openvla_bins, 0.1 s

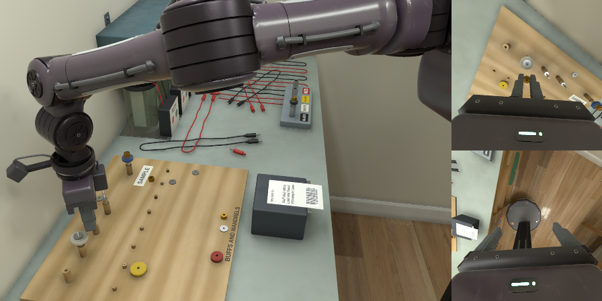R 457 -234 883, -1 82 58, 95 -17 25, 110. L -254 130 745, -1 81 59, -32 -56 77, 13. Base. Camera 635, 1 -82 -58

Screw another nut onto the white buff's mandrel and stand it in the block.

128 128 128 128 128 128 255 123 130 127 127 125 126 0 128 128 128
